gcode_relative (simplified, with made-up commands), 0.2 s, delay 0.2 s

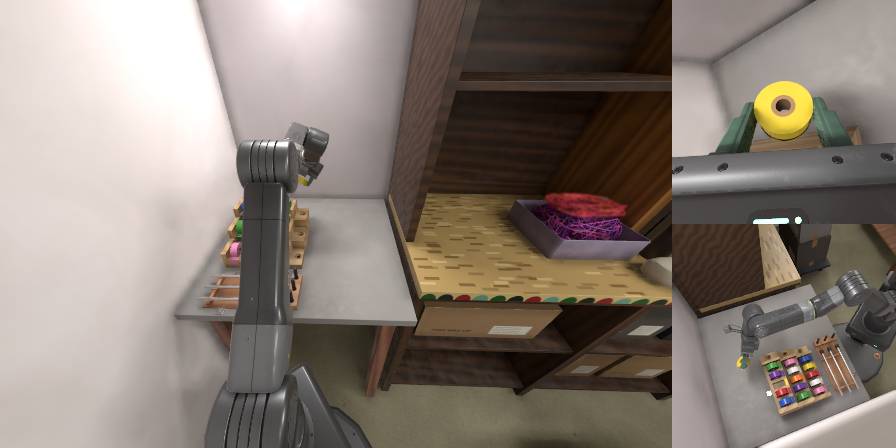R 707 -423 196, 56 5 -83, -66 -58 -48, 55. Base. Camera -96 -51 619, 66 -45 -60, -56 -83 0

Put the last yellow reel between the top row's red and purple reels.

G91 G1 X-2.2 Y19.0 Z17.9 A5.2 B3.0 C-5.7 S50.4
